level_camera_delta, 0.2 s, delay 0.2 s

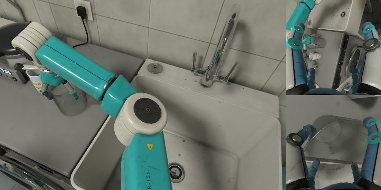R -236 477 443, -2 96 29, 70 -19 69, 112, tips 0 -55 125, 74 0 121, 0 70 122, -54 0 123. L -366 244 57, 61 67 44, 48 13 -87, 126, tips 0 73 123, 73 0 123, 0 -73 123, -73 0 123. Camera 899, 2 76 65, 100 -3 0

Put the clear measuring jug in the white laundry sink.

R500491501501500500485t500531497i447500503m500449502r552500484 L500500500
